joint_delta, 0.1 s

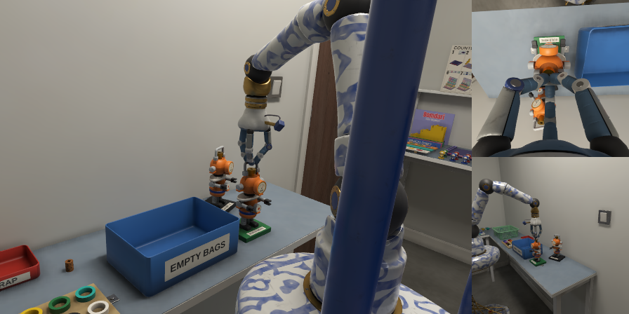R joints 25 24 23 96 -11 63 -74, 519 -59 1025, 0 -1 -100, 26 97 -1, 6, tips 0 -11 146, 7 2 146, -13 7 147. Torso joints 539. Base. Camera -282 422 1305, 85 -45 -28, -46 -89 6

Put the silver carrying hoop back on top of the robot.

R500501500503499496500494t500502499i493500497m509495496 B500500500
